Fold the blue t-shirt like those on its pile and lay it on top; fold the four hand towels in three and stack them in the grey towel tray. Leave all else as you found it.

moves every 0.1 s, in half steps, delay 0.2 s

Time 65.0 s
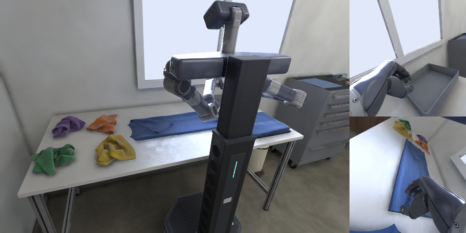C527 R594651554498600500400498494036t515521624i521572625m504573625r487572622l472575609e671593502 L600615603550581531485544411012t515466624i521440625m504440626r488439622l472437609e547616497

L554516469504534522500e473494542
L540524471504532524500e471490542
L526532476504530524500e469488541
L514538482502526524500e469486541
L500540488500522524500e467486543
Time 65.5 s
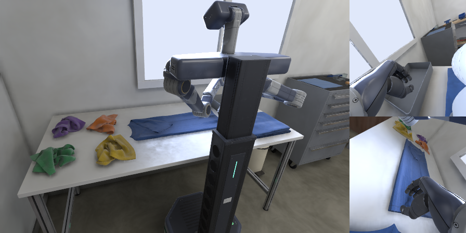C527 R594651554498600500400498494036t515521624i521572625m504573625r487572622l472575609e671593502 L616621594540590519450538422012t515466624i521440625m504440626r488439622l472437609e538615507

L488536494498520520500e465484543
L478534502498518518500e463480541
L470532508498514516500e461478539
L460530515498510514500e461480537
L454526519498508512500e461478535
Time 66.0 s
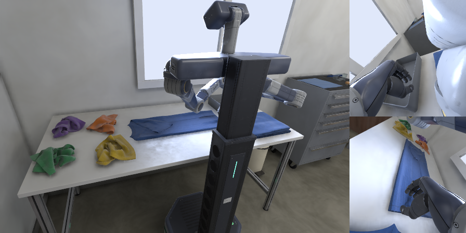C527 R594651554498600500400498494036t515521624i521572625m504573625r487572622l472575609e671593502 L613632593524596512429525434012t515466624i521440625m504440626r488439622l472437609e528610518

L450524519496506512500e461476533
L446524521496504510500e460478529
L444524521496502510500e462480525
L444522521496502510500e464478523
L444522519494500508500e468480519
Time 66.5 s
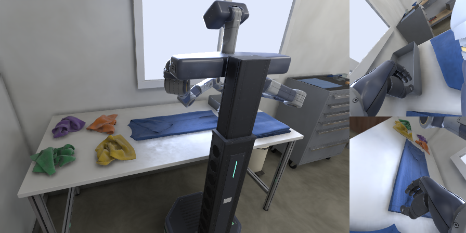C527 R594651554498600500400498494036t515521624i521572625m504573625r487572622l472575609e671593502 L599640599513599508423515438012t515466624i521440625m504440626r488439622l472437609e517605526

L444520517496498508500e470484514
L448518515496498508500e472484512
L454516513496498506500e478484510
L460512511496498504500e482488508
L464510509498498504500e484490506
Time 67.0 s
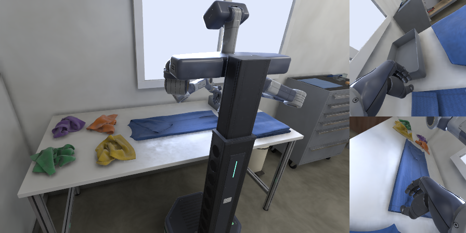C527 R594651554498600500400498494036t515521624i521572625m504573625r487572622l472575609e671593502 L584646604505600503423506437012t515466624i521440625m504440626r488439622l472437609e508601530

L472508504e486494504
L480504502498500502500e494492504
L490502500498500502500
L496500498
hold
